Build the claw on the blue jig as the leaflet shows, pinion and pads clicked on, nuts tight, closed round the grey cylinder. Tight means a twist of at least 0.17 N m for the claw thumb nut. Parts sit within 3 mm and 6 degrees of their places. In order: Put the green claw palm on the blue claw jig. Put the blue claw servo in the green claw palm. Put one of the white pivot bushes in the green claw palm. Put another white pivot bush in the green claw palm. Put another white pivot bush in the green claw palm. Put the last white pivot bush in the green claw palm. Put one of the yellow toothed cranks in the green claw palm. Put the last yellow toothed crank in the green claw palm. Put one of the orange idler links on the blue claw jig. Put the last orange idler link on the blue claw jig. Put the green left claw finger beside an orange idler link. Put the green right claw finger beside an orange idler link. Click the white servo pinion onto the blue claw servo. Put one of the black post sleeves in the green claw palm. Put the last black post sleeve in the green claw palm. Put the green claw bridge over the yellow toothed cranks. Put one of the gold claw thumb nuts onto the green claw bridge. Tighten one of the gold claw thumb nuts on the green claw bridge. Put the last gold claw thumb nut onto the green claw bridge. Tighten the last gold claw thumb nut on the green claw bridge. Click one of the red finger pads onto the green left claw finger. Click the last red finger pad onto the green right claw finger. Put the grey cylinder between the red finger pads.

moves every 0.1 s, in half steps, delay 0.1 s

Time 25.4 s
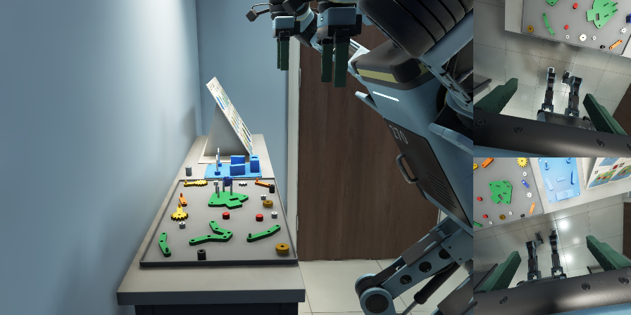C515 R531507519500600499502501600110e559477587 L546512437500600500503500600110e552483364

hold
B500499500
B501496500
B502491500
B503486499
B504482499
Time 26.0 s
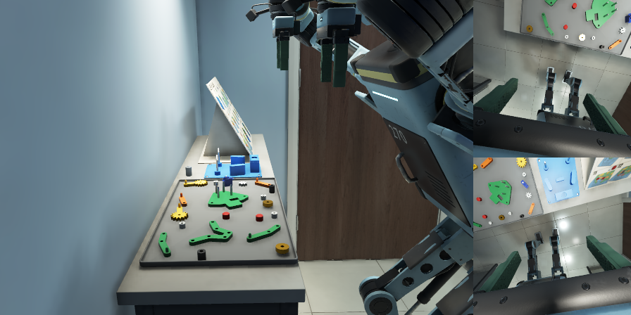C515 R531507521500600499502501600110e559477590 L546512439500600500503500600110e551483368

B505479499
B505476499
B506472499
B507469499
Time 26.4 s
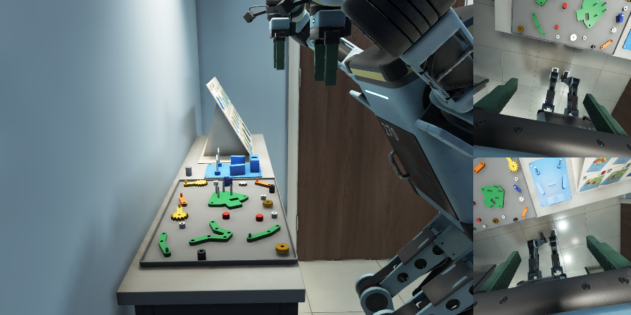C515 R529507532500600499502501600110e557477601 L544512449501600500503500600110e549483379

B507467499
B508466499
B508464499
B508463499
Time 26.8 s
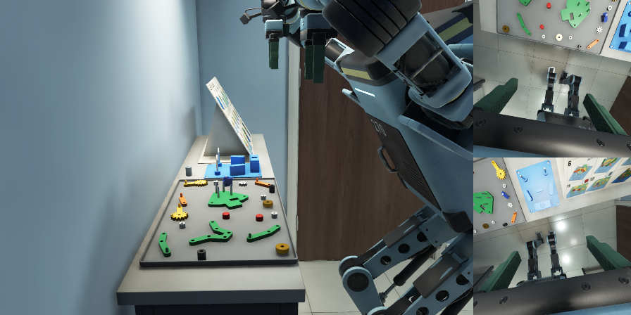C515 R526507547500600499502501600110e555477616 L541512465500600500503500600110e545483394

B508462499
B508463499
B508464498
B508465498
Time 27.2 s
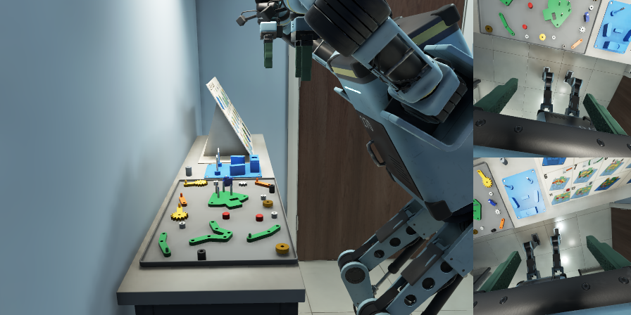C515 R523507564500600499503501600110e552477633 L538512482501600500504500600110e542483411

B508466499
B507468499
B506471499
B505474499
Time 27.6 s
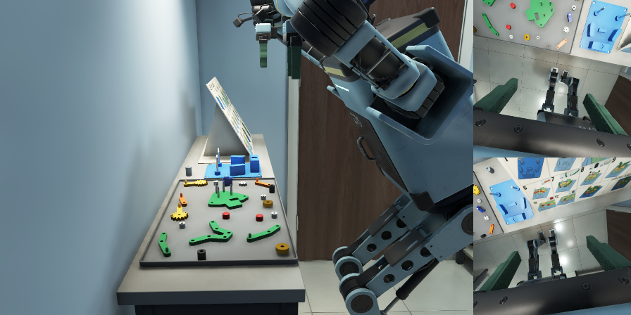C515 R520507579500600499503501600110e550477648 L535512497501600500504500600110e539483426

B505478499
B504482499
B503485500
B503489500
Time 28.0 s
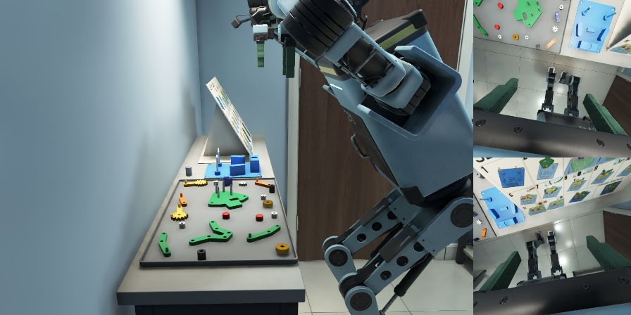C515 R519507589500600499504501600110e549477656 L533512506501600500504500600110e537483434

B502494500
hold
hold
hold
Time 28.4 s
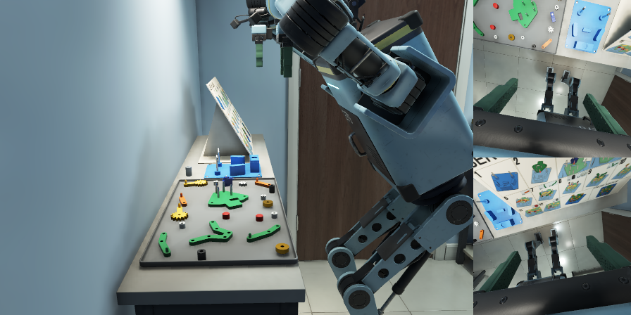C515 R518507591500600499503501600110e548477658 L532512509501600500504500600110e537483436

hold
hold
hold
hold
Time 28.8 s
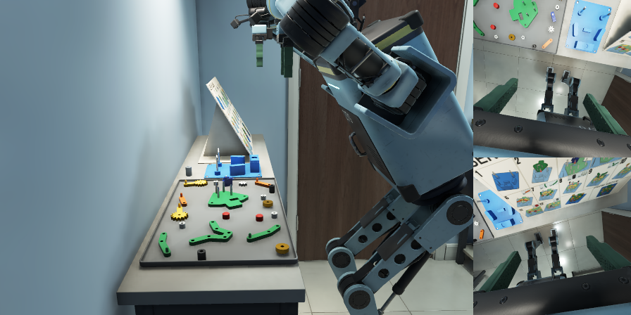C515 R519507591500600499504501600110e548477658 L533512508501600500504500600110e537483436

L481510482
L459520465
L440530447500498500500
L427536435
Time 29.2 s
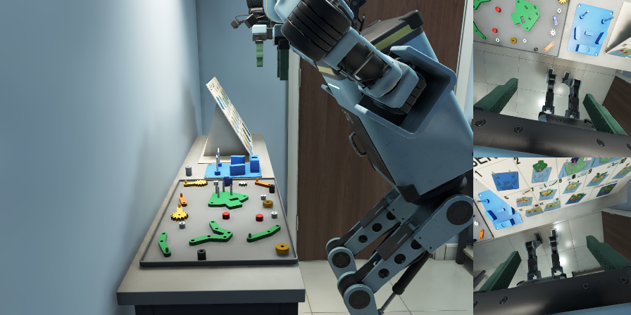C515 R519507591500600499504501600110e548477658 L527515503501600500504500600110e538489431

L424538429500498500500e528530455
L422540428499498501500e529524459
L422538431500498503500e520528469
L425538434500498503500
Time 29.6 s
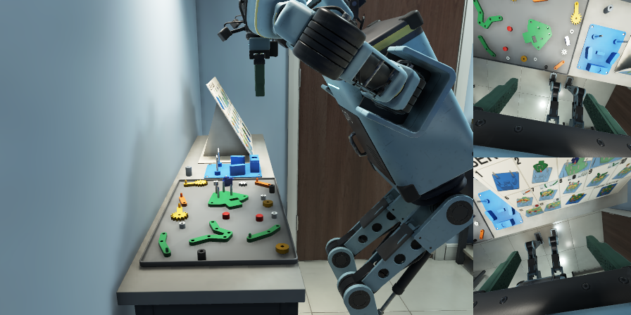C515 R519507591499600499503501600110e548477658 L510524488501600500503500600110e543496422

L434532442
L450524457499498501500
L472512477
hold
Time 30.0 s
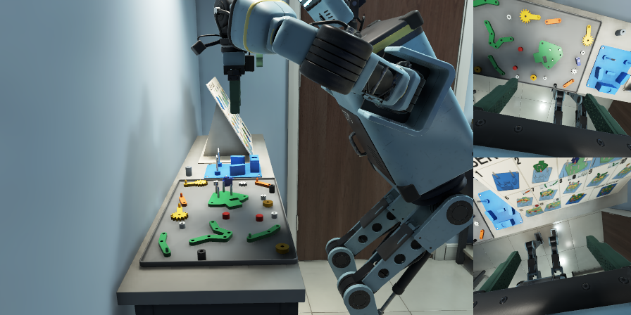C515 R518507591500600499503501600110e548477658 L498530477500600500501500600110e543500420

hold
hold
L498494482501508499500
L496492463501520496460e516496488
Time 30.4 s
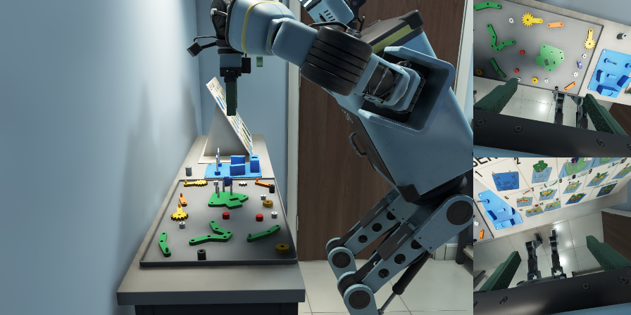C515 R519507591500600499503501600110e548477658 L497530476500600500502500600110e544501419

L495522455500534494460e518508484
L497558456497548492460e515528481
L499584469497560489464e508534486
L501594482495564487500
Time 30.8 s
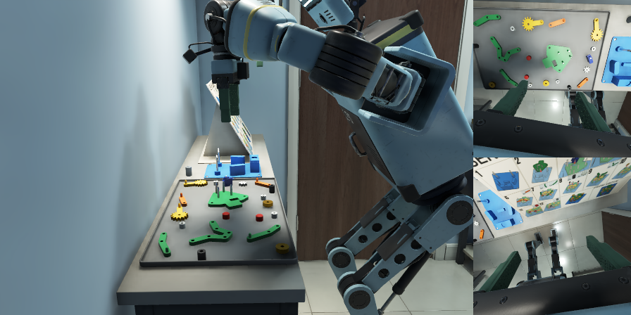C515 R519507591500600499503501600110e548477658 L496538467506600499531500595064e547505416

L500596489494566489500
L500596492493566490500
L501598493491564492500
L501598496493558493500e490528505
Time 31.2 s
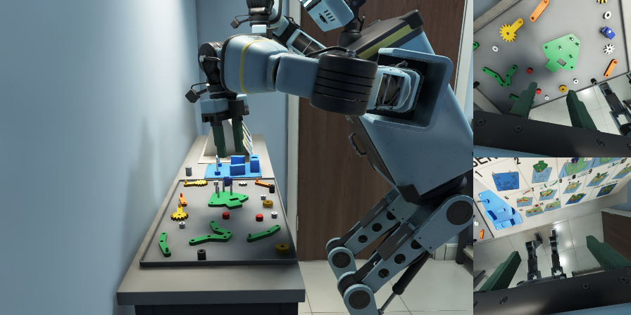C515 R519507591500600499503501600110e548477658 L497559464511599490573499569050e545513416

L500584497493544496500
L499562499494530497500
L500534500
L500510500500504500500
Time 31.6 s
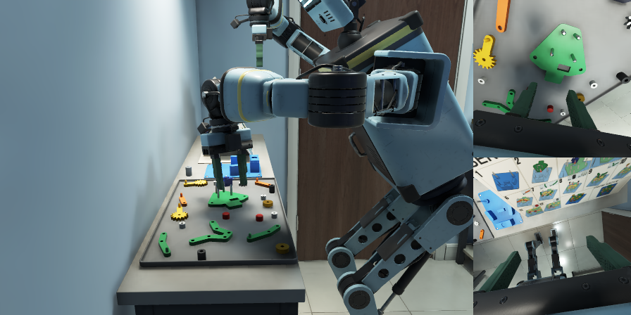C515 R519507591500600499504501600110e548477658 L497576464511598482590498544050e543517417

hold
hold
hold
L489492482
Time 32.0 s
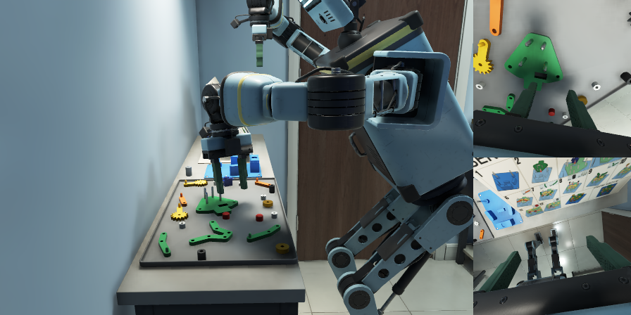C515 R519507591500600499503501600110e548477658 L497576464511598482590498543050e544517417

L479486467499498501500
L474496460
L474510463
L485510475
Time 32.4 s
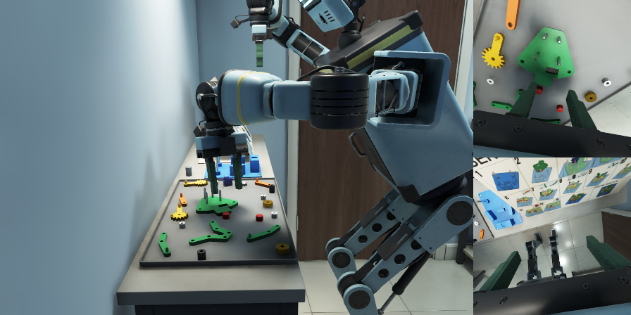C515 R519507591500600499503501600110e548477658 L492575457510598482590499544050e545517416

L494504492
L499500499
hold
L500502500
L500520500
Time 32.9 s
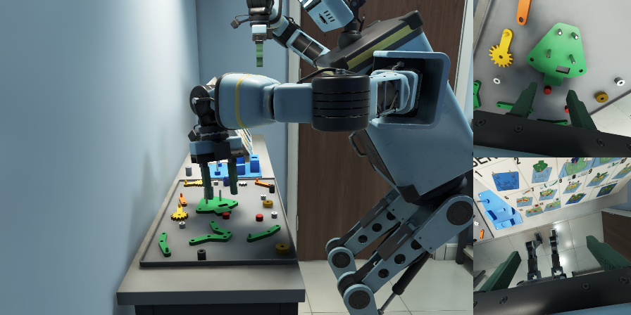C515 R519507591500600499503501600110e548477658 L491576455510598482590499544050e545518416

L500538500
L500544500e497508503
L500538500
L499522501
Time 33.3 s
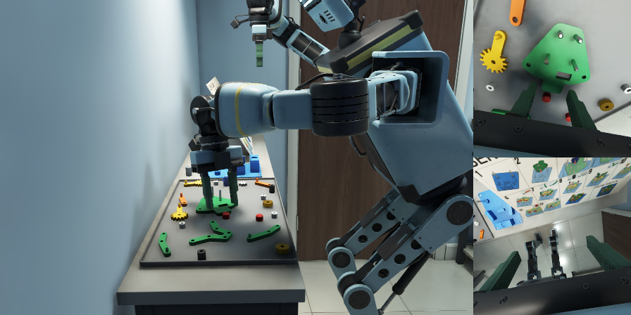C515 R519507591499600499503501600110e548477658 L491583455510598481590499544050e545519416

L500508500499500499460
L500498500500500500460
L500498500500500500460
L500500500500500500464
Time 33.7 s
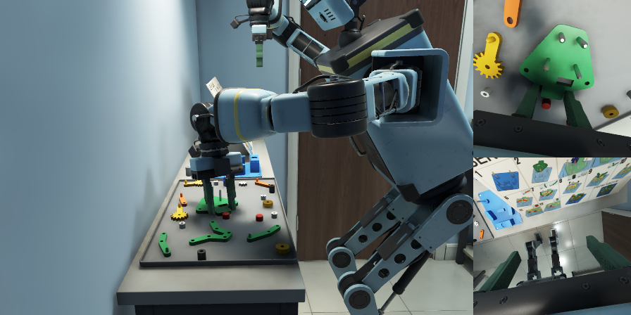C515 R518507591500600499504501600110e548477658 L491585455510598481590499544035e544520417

hold
hold
L500496500500502500500
L500476500500510500500
L499450501500520500500
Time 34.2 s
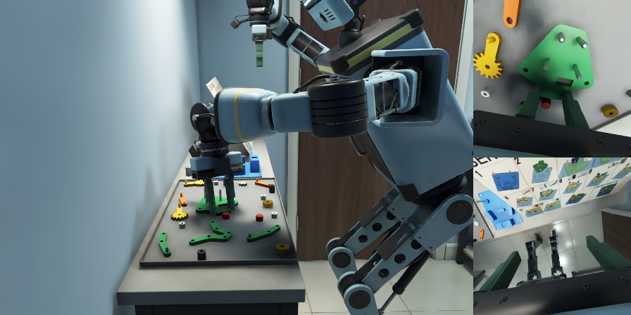C515 R518507591500600499504501600110e548477658 L491583455510598481591499541035e545519416

L496424513500538500500
L493412526500558500500
L488422543499568501500
L484442559500570500500e473468524
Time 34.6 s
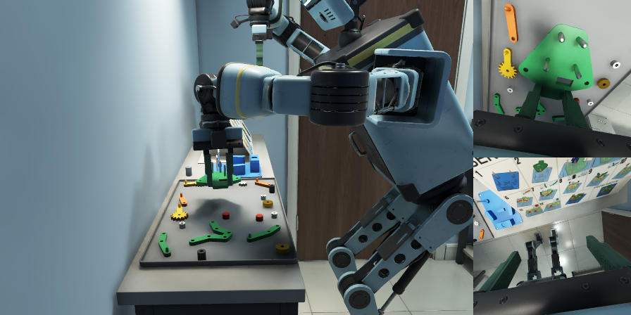C515 R519507591500600499503501600110e548477658 L489566460501598479600499503035e543514418

L480464572500570500500
L480482577500570500500
L480494577500570500500
L479500576500570500500
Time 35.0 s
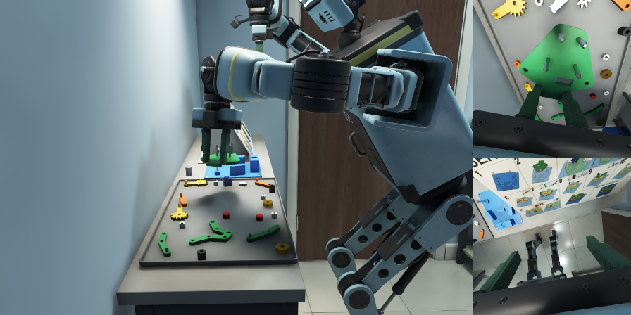C515 R519507591500600499503501600110e548477658 L485561477491598481587499451035e536510425

L479500579500570500500
L479498582500570500500e470492535
L479500584501570501500e471492541
L479500587501570501500e468496547
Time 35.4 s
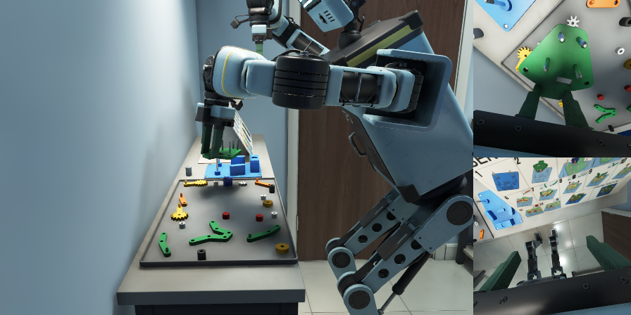C515 R519507591500600499503501600110e548477658 L480561494482598488550499414035e529510434

L478506591500570500500
L478514591500564500500
L484524570501548501500
L490528543501532501500
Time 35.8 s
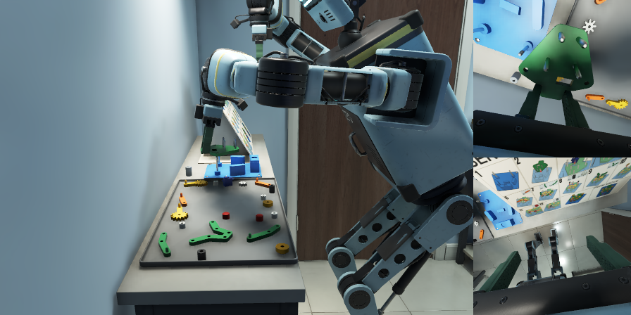C515 R518507591500600499504501600110e548477658 L476564513479598498507499400035e522511444

L497520519
L499506504500504500500
hold
hold
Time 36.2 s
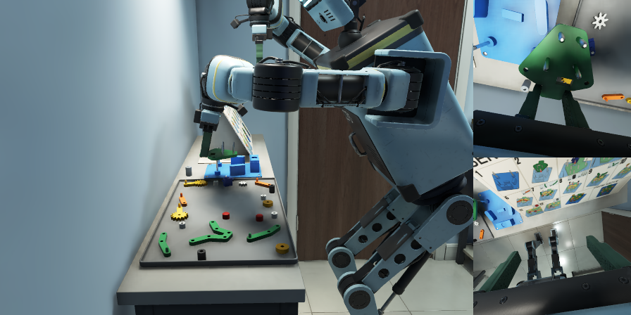C515 R519507591500600499503501600110e548477658 L476567515479598500499499400035e521513446

L501500523
L500500547501500499500
L500498571e476492562
L498498582501498499500
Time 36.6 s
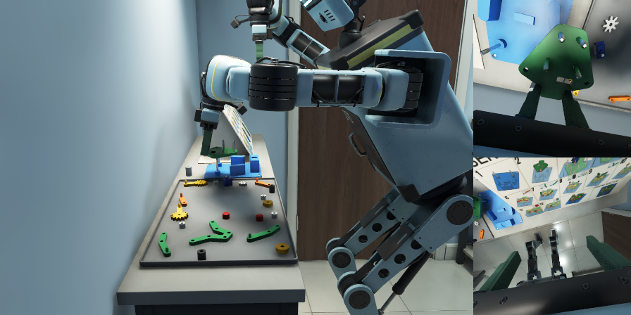C515 R519507591500600499503501600110e548477658 L475567524480598500499500400035e518512453

L499498575
L501500558
L501500531
L500500508
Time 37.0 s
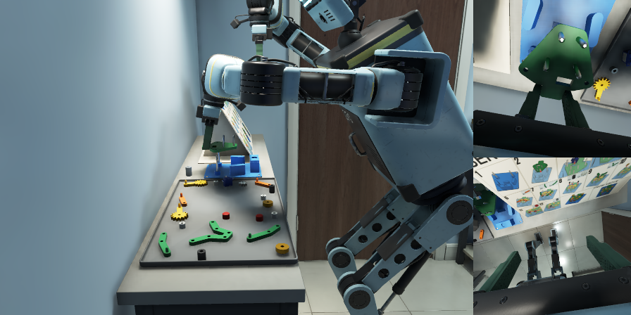C515 R519507591500600499504501600110e548477658 L475567537480598500500500400035e514512465

hold
hold
hold
L500502500
L500506500
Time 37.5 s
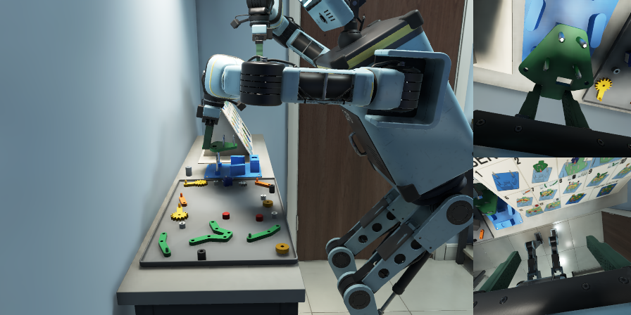C515 R519507591500600499503501600110e548477658 L475567537480598500500500400035e514512465

L500510500
L500512500
L500512500
L500510500
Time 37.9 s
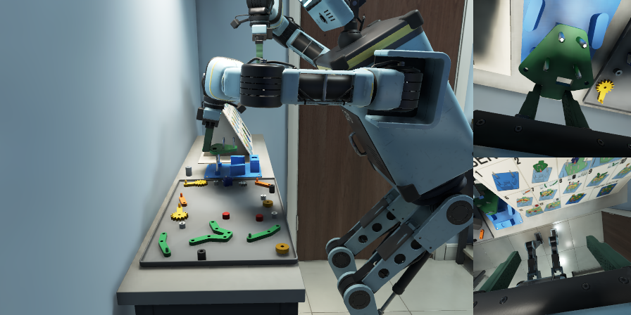C515 R519507591500600499503501600110e548477658 L475569537480598500500500400035e514514465

L500510500
L500514500
L500518500
L500520500
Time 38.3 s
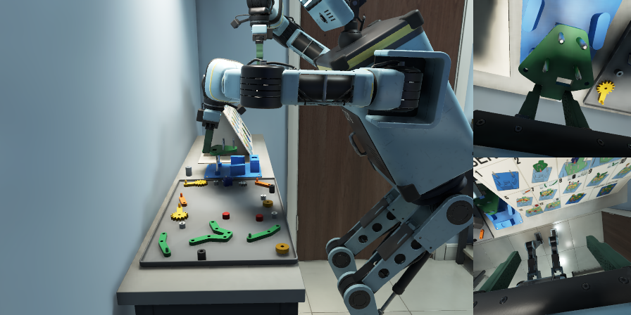C515 R519507591499600499503501600110e548477658 L475570537480598500500500400035e514514465

L500522500
L500522500
L500500500
hold
